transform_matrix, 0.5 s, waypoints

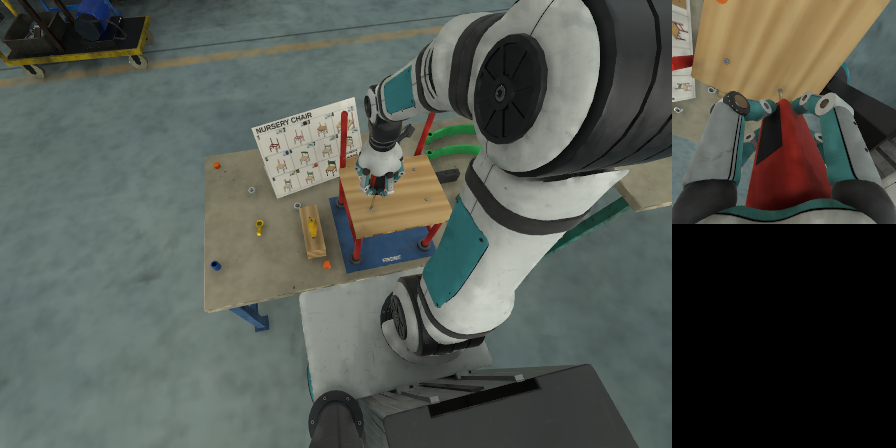R 424 -29 408, -2 -5 -100, -91 41 0, 37, tips 0 -28 146, 27 -10 146, 12 22 142, -8 25 143, -24 -4 144. Base. Head -12 62. Camera 2 173 1033, 46 -10 -88, -21 -98 0
matrix: -0.406 -0.913 -0.025 0.424 -0.912 0.407 -0.048 -0.029 0.054 0.003 -0.999 0.408; gripper: 0.037; thumb: 0.000 -0.028 0.146; index: 0.027 -0.010 0.146; middle: 0.012 0.022 0.142; ring: -0.008 0.025 0.143; little: -0.024 -0.004 0.144
base: 0.000 0.000 0.000
head: -0.210 1.082

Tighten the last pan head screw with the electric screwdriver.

matrix: -0.407 -0.913 -0.030 0.423 -0.912 0.408 -0.048 -0.029 0.056 0.008 -0.998 0.401; gripper: 0.022; thumb: 0.000 -0.002 0.132; index: -0.007 0.002 0.123; middle: 0.000 0.000 0.128; ring: 0.002 -0.002 0.126; little: 0.007 0.001 0.125
head: -0.208 1.082
